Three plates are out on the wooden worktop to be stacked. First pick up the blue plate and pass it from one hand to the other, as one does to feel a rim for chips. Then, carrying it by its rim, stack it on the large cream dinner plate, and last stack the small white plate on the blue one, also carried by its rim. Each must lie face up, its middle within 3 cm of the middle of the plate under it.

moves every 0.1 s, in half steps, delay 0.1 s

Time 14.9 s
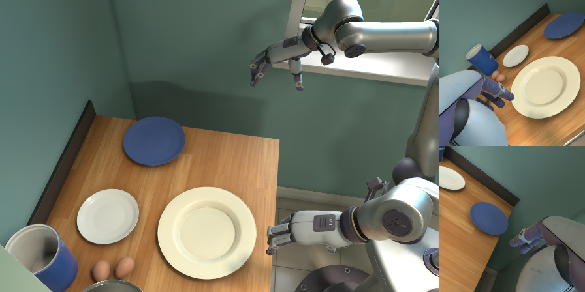C553 R545680439500600500402500519105t516488636i528615637m506616638r482616634 L551689328500600501598501481106t517512636i528385637m506384638r482384634

hold
R486510501498496500500t500506501i499494501m500494500r501494500
R466524505494488498500t500511501i499489501m500488500r501488500
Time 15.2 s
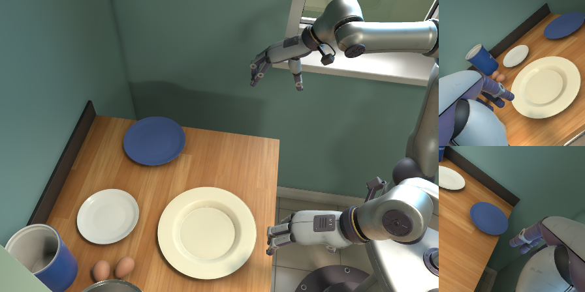C553 R544680439500600500402500518105t516488636i528615637m505616638r482616634 L551689328499600501598501481106t517512636i528385637m505384638r482384634

R448538506492482499500t500511501i499487500m500488500r501488500
R440544507492480503500t500512500i499489500m500488500r501489500
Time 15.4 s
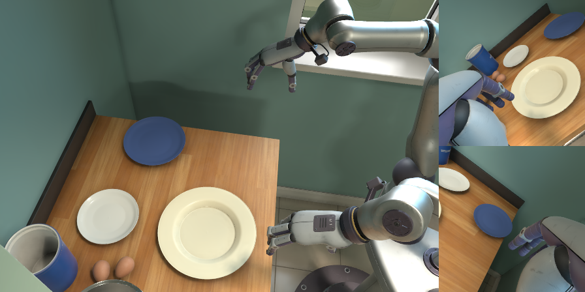C553 R540683439501600497401501513095t517496637i528607639m506608638r483608634 L551689328499600501598501481106t517512636i528385637m506384638r482384634

R432550507490478505500t500511500i499490500m500488500r501489500
R434548507491478509500t500511500i499489500m500488500r501488500
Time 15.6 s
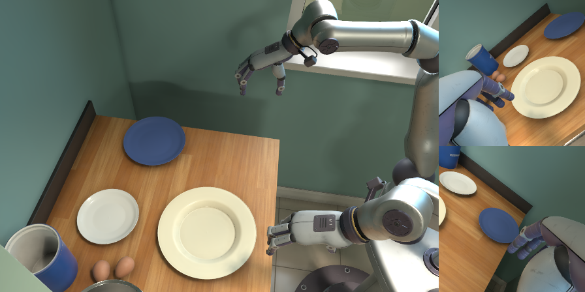C553 R533689440500600494400500504081t517502637i527600638m506601638r484601634 L551689328499600501598501481106t517512636i528385637m505384638r482384634

R434550507493478513500t500512500i499490500m500488500r501489500
R434550507493480515500t500511500i499490500m500488500r501488500
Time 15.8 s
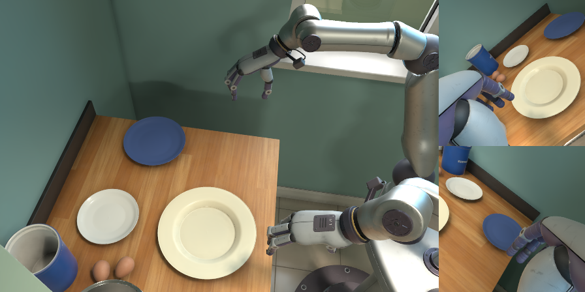C553 R526694441497599490400497496067t517509637i526593638m506593638r484594634 L551689328499600501598501481106t517512636i528385637m506384638r482384634

R432552507493482517500t500510500i499489500m500488500r501488500
R436548507496484520500t500509500i499488500m500488500r501488500
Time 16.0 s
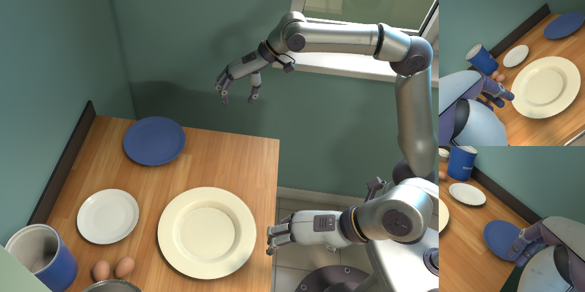C553 R518700441493599487401491489054t517516637i526587638m505586638r485587634 L551689328499600501598501481106t517512636i528385637m506384638r482384634

R434550507498486522500t500509500i499489500m500495500r500494500
R436550507500488522500t500509500m500495500r501494500
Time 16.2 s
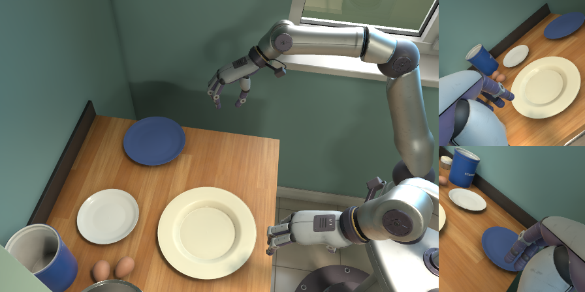C553 R510705442486598485403483483041t517521637i525579638m505578638r486579634 L551689328499600501598501481106t517512636i528385637m505384638r482384634

R436552507500490522500t500502499i500496499
R434552505502492524500t501511498i499491498m500493499
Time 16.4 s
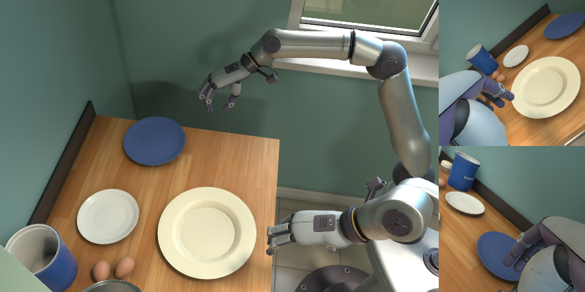C553 R503711443479596485405476479033t517526637i525575638m505577638r486577634 L551689328499600501598501481106t517512636i528385637m506384638r482384634

R436550505504494524500t500500499i500499500m500499500
R438550505504496522500t500508499i500496499m500498499
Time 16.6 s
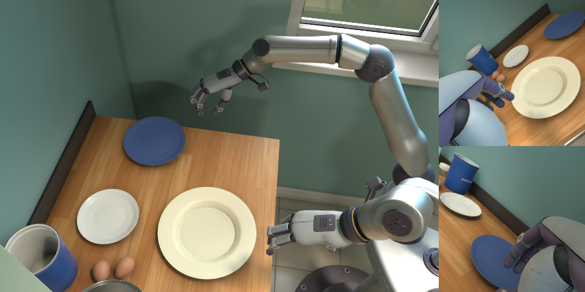C553 R496716443471594485408468476025t517530636i524570637m506573638r486575634 L551689328499600501598501481106t517512636i528385637m506384638r482384634

R442556503504498520500t499498501i500504501m500501500
R450558500503498516500
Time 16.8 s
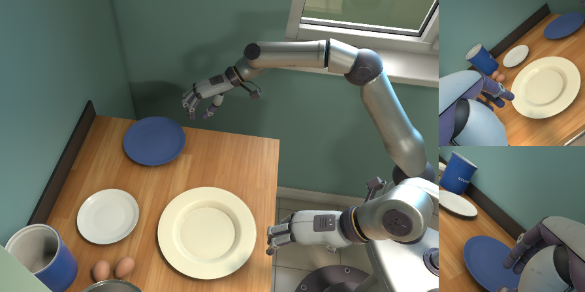C553 R488722444464592486412461474024t517532636i524570637m506573637r486575634 L551689328499600501598501481106t517512636i528385637m506384638r482384634

R462554499503500510500
R474550496
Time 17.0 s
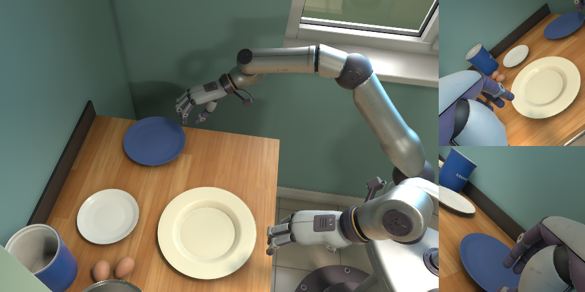C553 R483728444459590487414457473026t516530637i524573638m506573637r486575634 L551689328499600501598501481106t517512636i528385637m505384638r482384634

R488532497t500499500
R496514498
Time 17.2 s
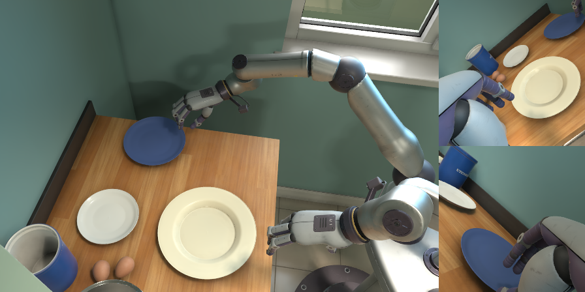C553 R481733443459590487414457474027t516530637i524573638m506574637r486575634 L551689328499600501598501481106t517512636i528385637m505384638r482384634

R500502500
hold
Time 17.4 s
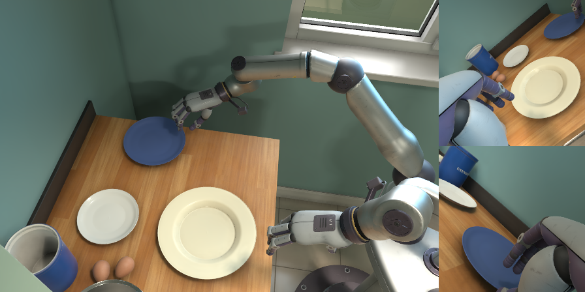C553 R481734443458590487414456474028t516529637i524573638m506574637r486575634 L551689328500600501598501481106t517512636i528385637m505384638r482384634

hold
R500502500
R498504500
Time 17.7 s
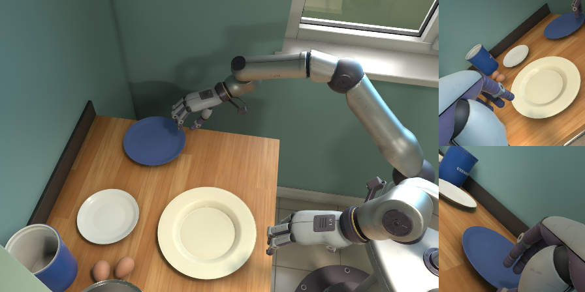C553 R481734443458590487414456474028t516529637i524573638m506574637r486575634 L551689328500600501598501481106t517512636i528385637m506384638r482384634

R496506502
R494508502
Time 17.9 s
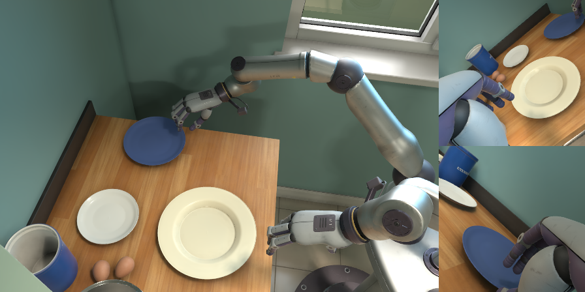C553 R481735443458590487414456474028t516529637i524573638m505574637r486575634 L551689328500600501598501481106t517512636i528385637m505384638r482384634

R494508502
R496506502
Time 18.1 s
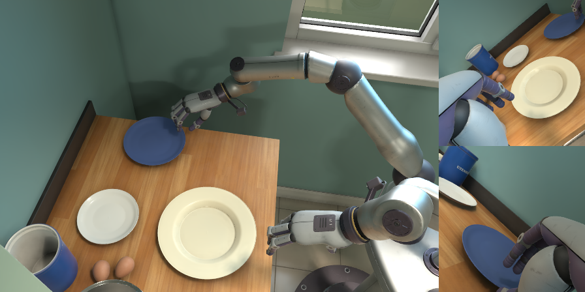C553 R480736444459590487414457474028t516529637i524573638m506574637r486575634 L551689328500600501598501481106t517512636i528385637m505384638r482384634

R498506502
R498510500
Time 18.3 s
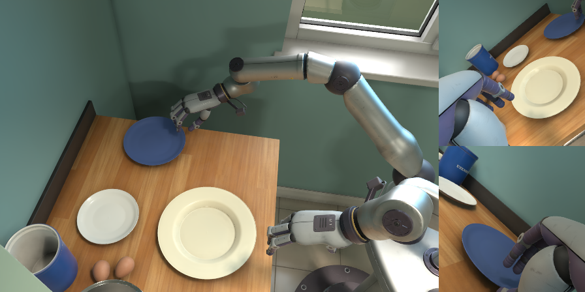C553 R480736444458590487414456474028t516529637i524573638m505574637r486575634 L551689328500600501598501481106t517512636i528385637m506384638r482384634

R498510500
R500510500
